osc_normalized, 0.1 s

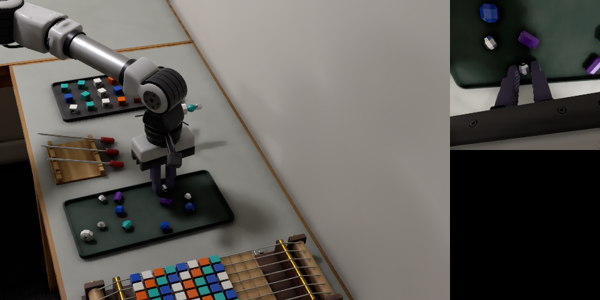R 729 -86 18, 1 0 -100, -100 -1 -1, 18. Base. Camera 279 -969 930, 43 64 -64, 86 -50 7

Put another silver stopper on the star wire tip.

[0.000, 0.000, 0.000, 0.000, 0.000, 0.000, 0.95, 0.000, 0.000, 0.000]
